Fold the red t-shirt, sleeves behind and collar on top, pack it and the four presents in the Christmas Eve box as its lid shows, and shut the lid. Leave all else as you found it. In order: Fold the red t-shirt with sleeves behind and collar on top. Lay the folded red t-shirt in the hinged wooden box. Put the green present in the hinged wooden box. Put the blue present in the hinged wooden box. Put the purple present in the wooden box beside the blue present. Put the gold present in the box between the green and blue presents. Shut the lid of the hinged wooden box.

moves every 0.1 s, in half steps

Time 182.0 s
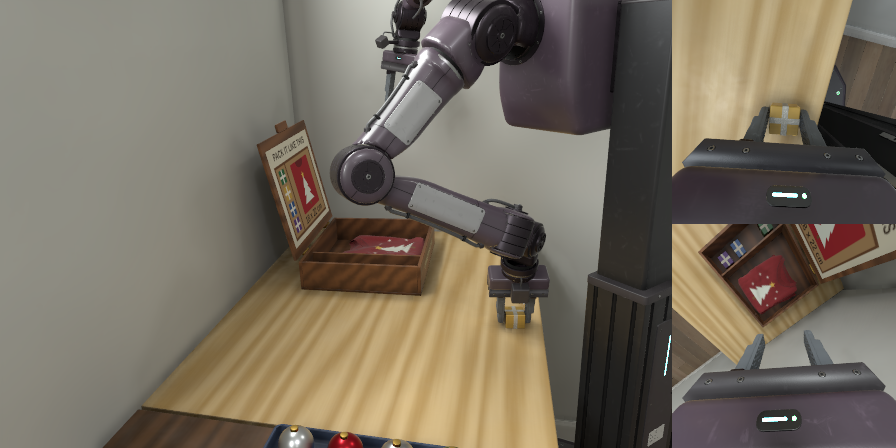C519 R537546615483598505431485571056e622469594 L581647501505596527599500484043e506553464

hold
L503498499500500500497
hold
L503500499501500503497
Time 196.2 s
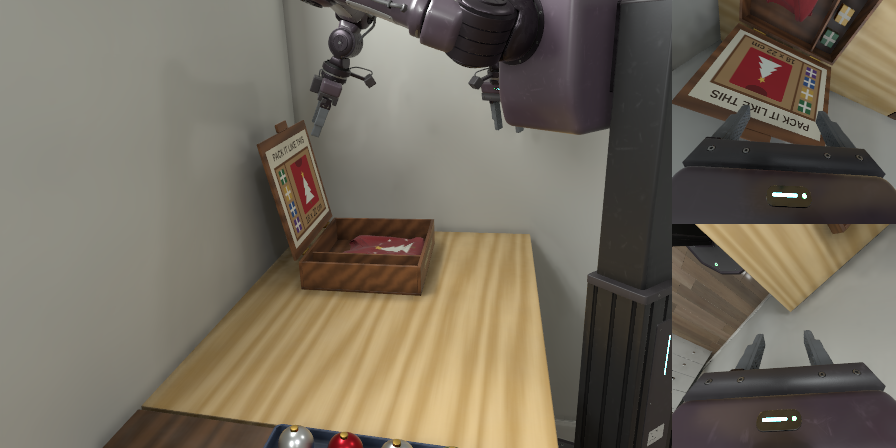C519 R606566600518598513445499583056e653452592 L481554590458590513498513401096e493474511

L466476529491518516500
L463476530491520516500
L460478533492520514500
L460480533494518515500
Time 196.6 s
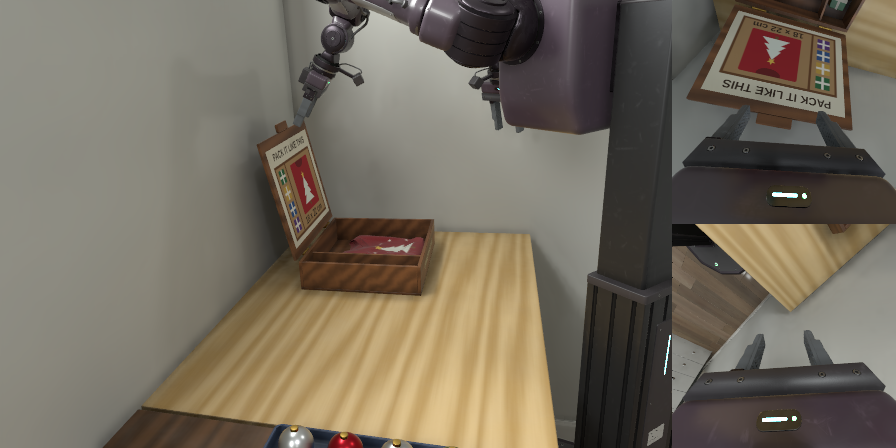C519 R606566600518598513445499583056e653452592 L472549598450586514482506402096e497472517

L464486528495516513500
L470488522494512511500
L479490518495510509500
L484492512497508505500
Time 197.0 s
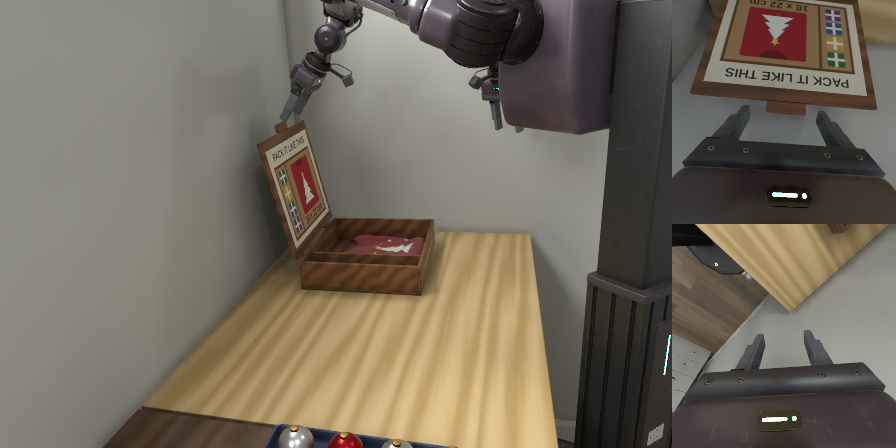C519 R606566600518598513445499583056e653452592 L466547603445582515473500404096e499472521

hold
hold
hold
hold
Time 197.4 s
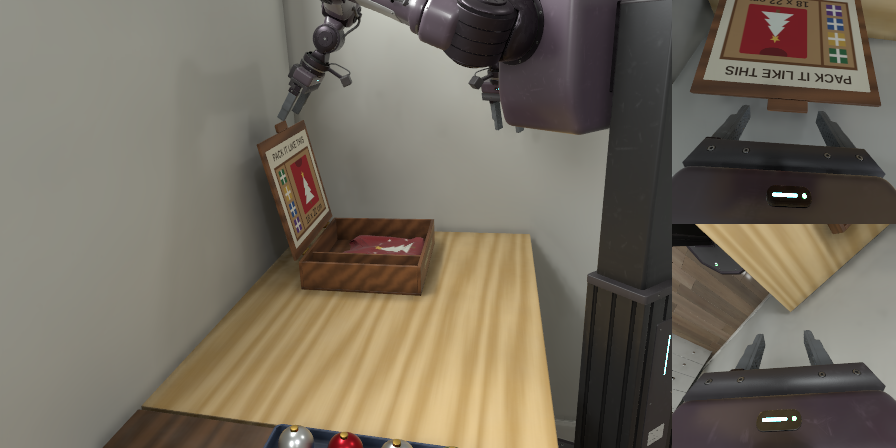C519 R606566600518598513445499583056e653452592 L465547603445582516472500404096e499472521

L499500497
L494506494
L490512493501498503500e502504505
L488514493
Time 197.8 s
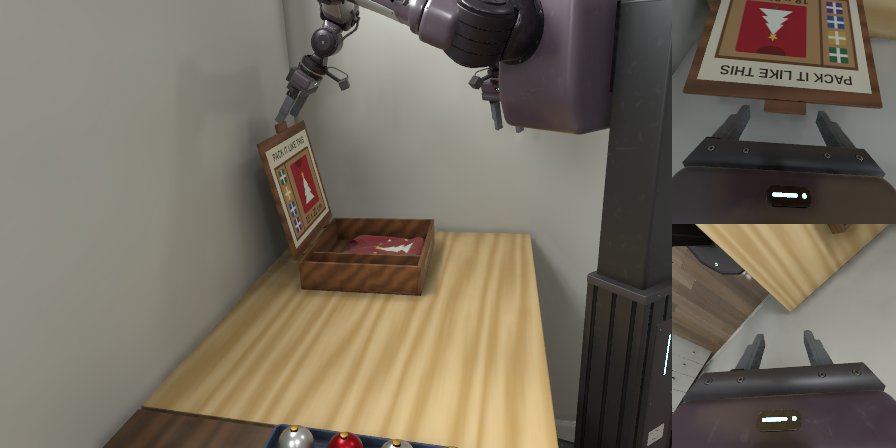C519 R606566600518598513445499583056e653452592 L463549603444582515473500404096e499472521

L487514495
L486516497
L487518500
L488518501
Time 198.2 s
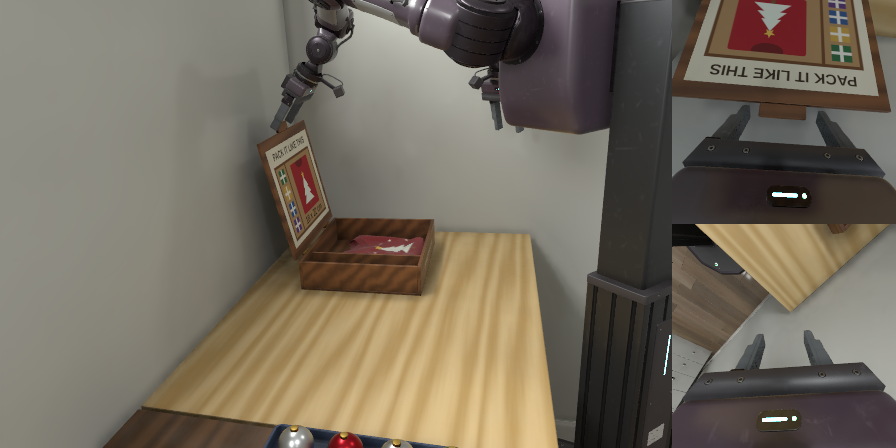C519 R606566600518598513445499583056e653452592 L459553603444582515473500404096e498474521

L493514501
L496508500
hold
L504500497
